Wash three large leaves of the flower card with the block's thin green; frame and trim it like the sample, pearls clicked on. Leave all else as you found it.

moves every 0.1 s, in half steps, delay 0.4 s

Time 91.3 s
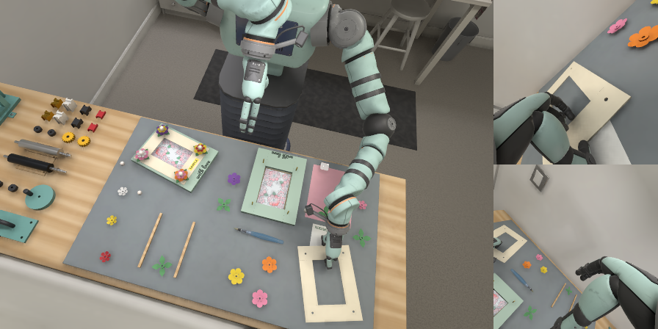C562 R507624349500600500474500403081t513490603i518589604m503590605e451582416 L566724295500600500497500600023t513486591i514437592m505463558e607678381

L470432561500506500500t501494499i501505499m500500498
L461460583500510500500t501500501i500502502m500500507
L470486563500508500500t500500501i500502502
Lt500499501i500503502
L497498503t500496501i500504501
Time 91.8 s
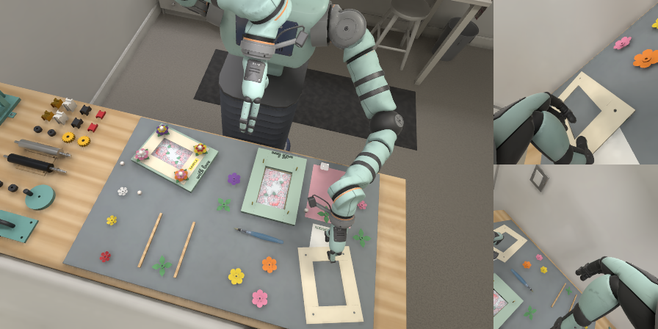C562 R507624349500600500474500403081t513490603i518589604m503590605e451582416 L564709300500600499499501600012t514479589i515445589m505463555e612673381

L498498501500500500500t500496500i500505500
Lt500496500i500505500
L499496504t500496500i501505500
Li500505500
Lt500497500i500504500
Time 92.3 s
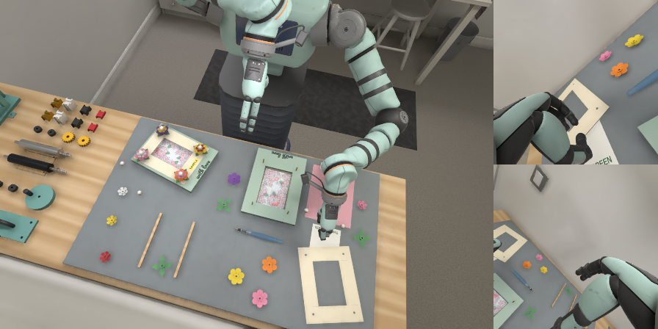C562 R507624349500600500474500403081t513490603i518589604m503590605e451582416 L559706309500600499503501600006t514475591i515450592m505464562e614674383

Lt500499500i500499500
L500498484500490500500t500505500i499489500
L502502459500476500500t499511500i498485500
L503520437502462500500t499515500i498482499
L505542421502454500500t498517501i498482500
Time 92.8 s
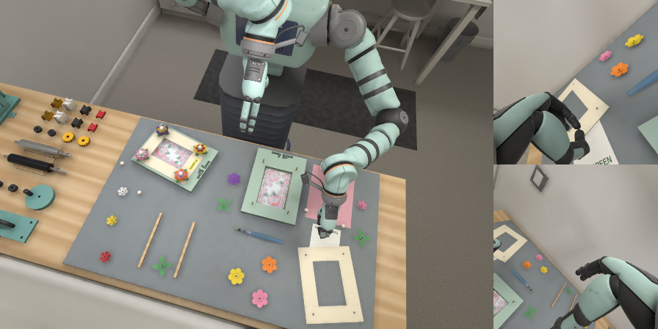C562 R507624350500600500474500403081t513490603i518589604m503590605e451582416 L559706309500600499503501600000t514471591i516456592m505463562e614674383

L502552441500466498500
L500550475499484498500i499493501
L501532496
Lt500501500
L501498504
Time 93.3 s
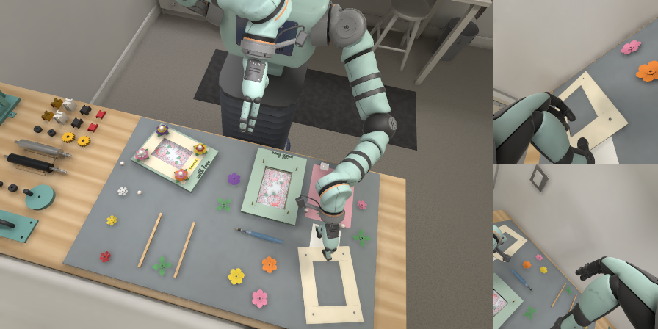C562 R507624349500600500474500403081t513490603i518589604m503590605e451582416 L560713294499600501474499597027t513488592i513433592m505463562e599675376

hold
hold
hold
hold
L497496503
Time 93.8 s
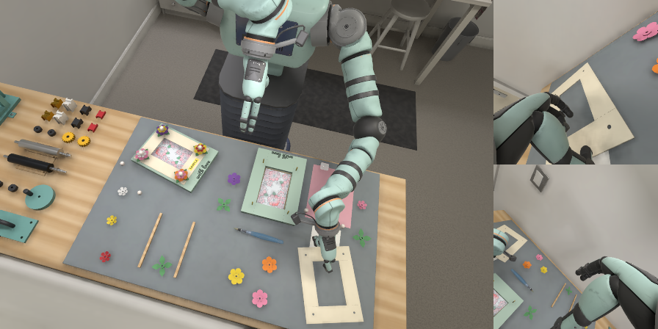C562 R507623350500600500474500403081t513490603i518589604m503590605e451582416 L561719292500600500470500595033t513492592i513429593m505463562e597676376

hold
L498496501
hold
hold
L499476504
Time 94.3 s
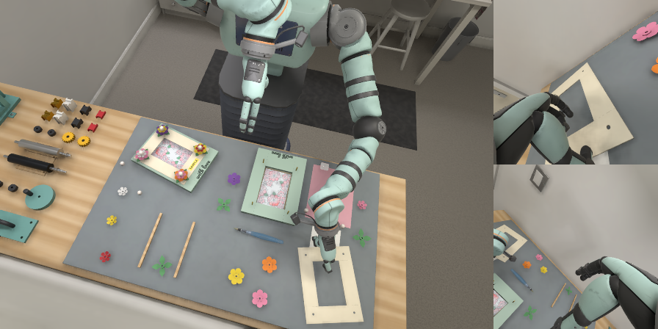C562 R507624350500600500474500403081t513490603i518589604m503590605e451582416 L560720292500600500470500595033t513492592i513429593m505463562e597676376

L503456505500506500500
L514450510498520500500
L522458512498532501500
L524494512500532502500
L520530511502528500500
